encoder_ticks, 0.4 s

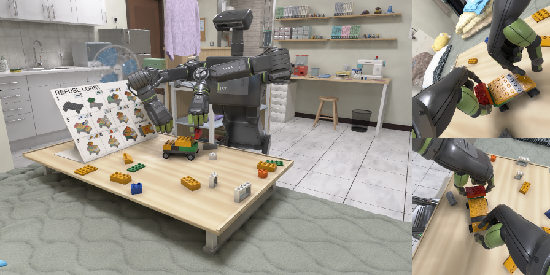R joints 86 23 -78 53 106 -96 -26, 529 -146 217, -51 -19 -84, 32 86 -39, 5, tips 15 32 124, 15 61 126, 6 44 75, -10 40 66, -21 39 59. L joints 103 9 -104 94 66 -82 99, 514 -28 217, -1 1 -100, -98 -18 1, 38, tips 16 -11 125, 15 -83 126, 6 -45 62, -10 -43 56, -22 -42 51. Torso joints 307. Base. Camera 1533 406 529, -89 -34 -29, -36 93 0
3028,2315,1155,2649,3259,955,1753,5,15,32,124,15,61,126,6,44,75,-10,40,66,-21,39,59,3224,2147,860,3115,2796,1119,3179,38,16,-11,125,15,-83,126,6,-45,62,-10,-43,56,-22,-42,51,307,0,0,2048

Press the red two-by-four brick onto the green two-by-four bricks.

3014,2300,1151,2631,3246,966,1734,5,15,32,125,16,62,126,6,44,75,-10,40,67,-21,39,60,3214,2145,850,3117,2781,1120,3185,23,18,-41,119,18,-53,120,6,-45,62,-10,-43,56,-21,-41,51,307,0,0,2048
